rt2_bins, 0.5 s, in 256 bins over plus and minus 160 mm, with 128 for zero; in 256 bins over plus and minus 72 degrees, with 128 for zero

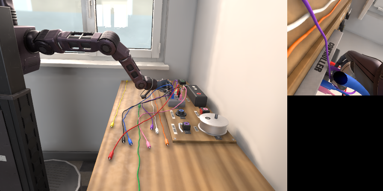R 207 -791 66, -23 -91 -35, 96 -28 7, 0, tips 13 30 89, 15 48 91, 6 38 52, -8 37 47, -19 35 42. Base. Camera -790 -745 420, 93 11 -36, 13 -99 3

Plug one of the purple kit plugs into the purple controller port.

0 126 129 119 127 124 128 255 128 128 128 129 128 127 128 128 128 128 128 128 128 128 128 128 128 128
